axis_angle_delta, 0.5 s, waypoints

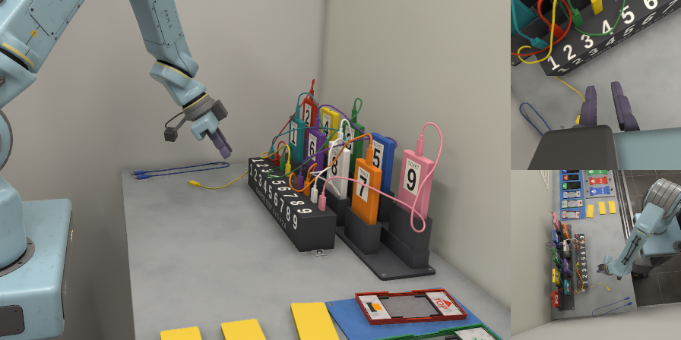R 492 299 913, 53 -17 -83, -31 -95 -1, 21. Base. Camera 254 -732 1212, 27 91 -31, 96 -27 3

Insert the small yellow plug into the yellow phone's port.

position: -3.2 6.8 -3.0; rotation: 0.36 0.62 -0.70 32.3
